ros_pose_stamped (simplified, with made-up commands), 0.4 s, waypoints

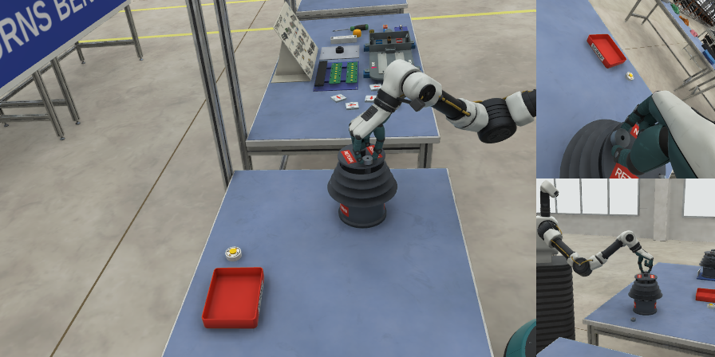R 562 -470 224, -1 -1 -100, 99 -16 0, 12, tips 16 28 124, 15 65 125, 6 44 64, -9 40 58, -21 40 52. Base. Camera 1222 418 923, -32 -77 -56, -88 46 -12
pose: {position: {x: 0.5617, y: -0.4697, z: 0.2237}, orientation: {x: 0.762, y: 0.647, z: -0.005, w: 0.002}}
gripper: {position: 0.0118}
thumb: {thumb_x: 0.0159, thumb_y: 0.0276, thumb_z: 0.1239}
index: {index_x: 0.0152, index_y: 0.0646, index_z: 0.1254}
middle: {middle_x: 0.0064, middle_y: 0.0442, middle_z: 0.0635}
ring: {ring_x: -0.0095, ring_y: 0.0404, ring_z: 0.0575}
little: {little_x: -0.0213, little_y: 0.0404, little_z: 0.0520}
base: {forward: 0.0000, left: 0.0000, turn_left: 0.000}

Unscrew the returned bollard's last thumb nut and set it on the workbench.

pose: {position: {x: 0.5621, y: -0.4696, z: 0.2236}, orientation: {x: 0.444, y: 0.896, z: -0.002, w: -0.001}}
gripper: {position: 0.0000}
thumb: {thumb_x: 0.0157, thumb_y: 0.0397, thumb_z: 0.1206}
index: {index_x: 0.0174, index_y: 0.0505, index_z: 0.1211}
middle: {middle_x: 0.0064, middle_y: 0.0447, middle_z: 0.0629}
ring: {ring_x: -0.0104, ring_y: 0.0413, ring_z: 0.0567}
little: {little_x: -0.0213, little_y: 0.0414, little_z: 0.0510}
